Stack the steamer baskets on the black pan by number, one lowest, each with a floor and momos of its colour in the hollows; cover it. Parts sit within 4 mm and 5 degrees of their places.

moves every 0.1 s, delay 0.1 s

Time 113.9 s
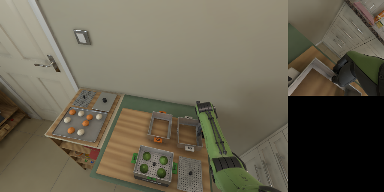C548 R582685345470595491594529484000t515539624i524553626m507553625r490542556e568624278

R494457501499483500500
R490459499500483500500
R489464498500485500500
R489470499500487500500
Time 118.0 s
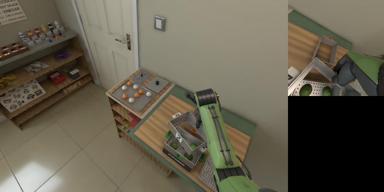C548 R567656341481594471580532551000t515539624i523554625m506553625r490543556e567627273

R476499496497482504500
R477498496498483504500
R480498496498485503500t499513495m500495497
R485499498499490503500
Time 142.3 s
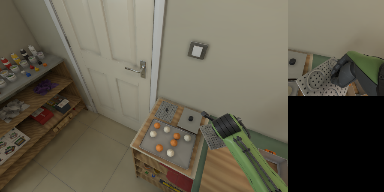C548 R591649328505600504585493552006t515535625i524557626m507556626r490542557e595619246

hold
R503503498500501500500 B500500500
R507509497500502500500
R513517493500504500500
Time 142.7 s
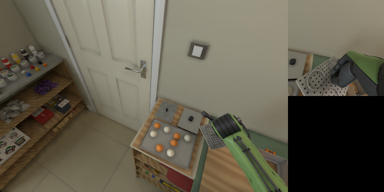C548 R591650328505600504586493551006t515535625i524557626m507556626r490542557e595618245

R519525490500505500500
R526532487500505499500
R530537486500504499500
R531540485500500499500
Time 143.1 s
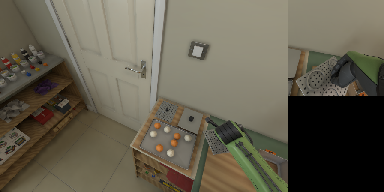C548 R602664323506600503589493545006t515535625i524557626m507556626r490542557e599616239

R529541486500496500500
R523541488500492501500
R517540491500490502500
R509535495500489503500
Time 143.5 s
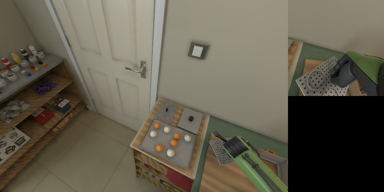C548 R611680318505600503586494551006t515535625i524557626m507556626r490542557e601613232

R503529498501490503500
R500522500501492502500
R500517501500494501500
R499515501499494500500
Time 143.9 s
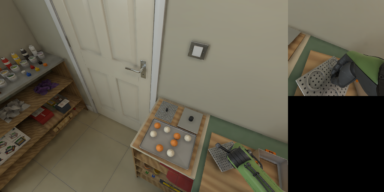C548 R613691317501600504578496562006t515535625i524557626m507556626r490542557e598616231

R499514500499494500500
R500512500500495500500
R500510500500497500500t500506498i499496498
R500506500500498500500t500502500i500499500m500499500
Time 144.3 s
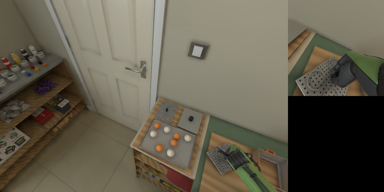C548 R613697317501600503573497568006t515535625i524557626m507556626r490542557e595618232

Rt500499500i500501500m500501500
Rt500498500i500502500m500503500
Rt500497500i500504500m500504500
Rt500496500i500505500m500505500
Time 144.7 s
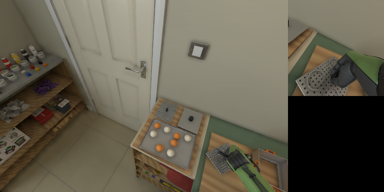C548 R613698317501600503572497569011t515533625i524559626m507559626r490542557e595618232

Ri500505500m500505500r500499504
Rt500499500r500499505
Rr500499506
Ri500500499r500499505
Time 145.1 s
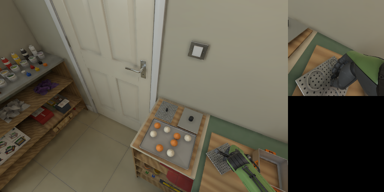C548 R613698317501600503572497569019t515530625i524564626m507564626r490541562e595618232

hold
hold
hold
R500497500500502500500
R500494500500504500500
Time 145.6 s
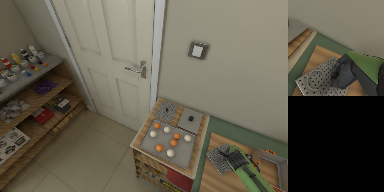C548 R613698317501600503573497568018t515530625i524564625m507564626r490540566e595618232

R500489500500506500500
R499485500500509500500
R499482499500511500500
R499483499500510500500
